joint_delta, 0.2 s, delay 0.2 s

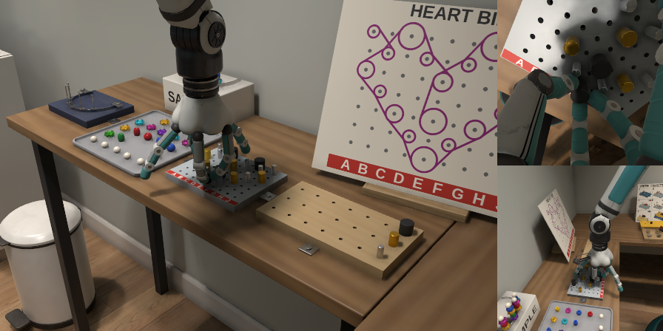R joints -7 49 100 0 30 115, 588 68 840, 0 0 -100, -30 -95 0, 17, tips 0 -16 147, 101 -33 138, 10 14 147, -10 13 147, -101 -33 138. Torso joints 756. Base. Camera 53 -538 1280, 64 60 -47, 68 -73 -1

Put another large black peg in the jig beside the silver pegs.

R500507497500496500502t500499500i500500500m500501500r499500500l500500500 B500500500
